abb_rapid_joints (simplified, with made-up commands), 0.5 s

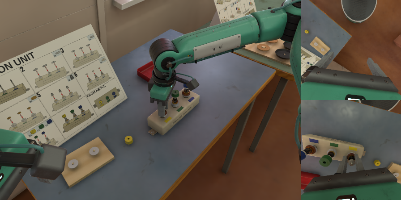R joints -4 98 -2 117 -86 80 -146, 433 -499 74, 1 0 -100, 12 99 0, 25. L joints 115 12 -88 86 -66 98 -104, 537 -40 306, 0 0 -100, 0 100 0, 110. Torso joints 580. Base. Camera 326 34 636, 20 -70 -69, -97 -24 -3
T_ROB_R: MoveAbsJ [-4.2,97.9,-2.2,117.3,-86.1,80.2,-146.0], v10, fine, tool0;
T_ROB_R: g_MoveTo 24.7;
T_ROB_L: MoveAbsJ [114.9,11.9,-88.5,86.1,-66.0,98.0,-103.7], v10, fine, tool0;
T_ROB_L: g_MoveTo 110.0;
Set_torso [579.9];
Set_base [0.0,0.0,0.0];

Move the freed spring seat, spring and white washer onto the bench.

T_ROB_R: MoveAbsJ [-4.0,97.8,-2.6,117.3,-86.4,80.0,-146.1], v10, fine, tool0;
T_ROB_L: MoveAbsJ [114.9,11.8,-88.5,86.0,-66.0,98.0,-103.7], v10, fine, tool0;
